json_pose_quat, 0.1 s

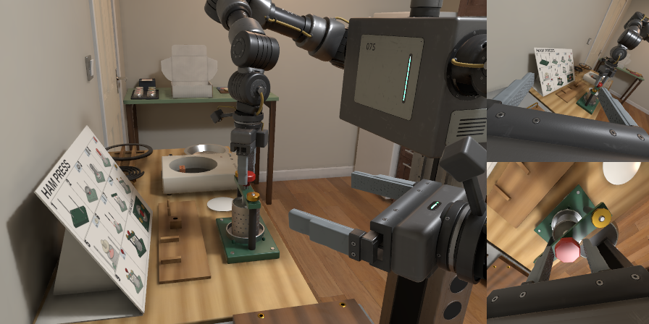R 441 -55 1019, 0 0 -100, -57 -82 0, 51. L 497 419 1179, 45 -89 -7, -89 -45 9, 110. Camera 715 763 1364, -29 -89 -34, -95 30 2
{"right": {"position": [0.441, -0.055, 1.019], "rotation": [0.001, -0.954, 0.299, -0.002], "gripper": 0.051}, "left": {"position": [0.497, 0.419, 1.179], "rotation": [0.383, 0.639, -0.356, 0.564], "gripper": 0.110}}

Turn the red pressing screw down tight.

{"right": {"position": [0.442, -0.055, 1.020], "rotation": [0.001, -0.999, 0.042, -0.002]}}
